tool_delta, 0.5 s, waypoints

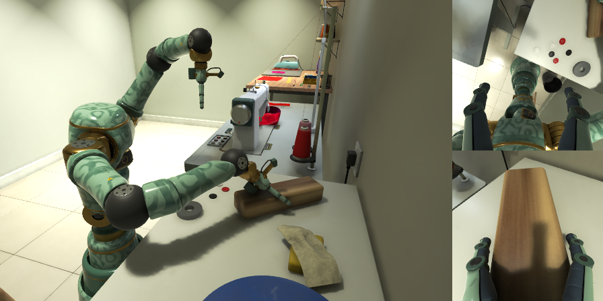R 141 394 621, 70 66 27, 36 0 -93, 83, tips 0 -50 97, 0 50 96. L -73 191 812, 0 100 0, 7 0 -100, 83, tips 0 50 96, 0 -49 97. Camera 1365, 0 40 92, 100 0 0

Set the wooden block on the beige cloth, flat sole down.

R500499500500500500468t500544500i500438490 L500500500500500500500
